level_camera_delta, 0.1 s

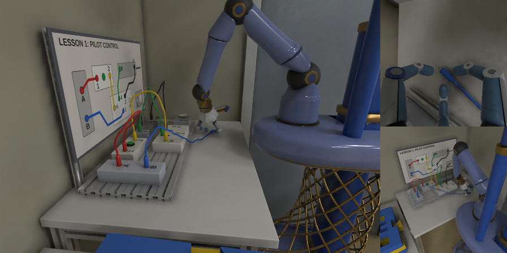R 111 357 1007, 27 83 49, -40 56 -73, 41, tips 0 -29 133, 25 14 133, -24 14 132. Base. Camera 378, 0 32 95, 100 1 0

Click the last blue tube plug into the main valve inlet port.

R499505501500499500493t500506500i495497500m504498501
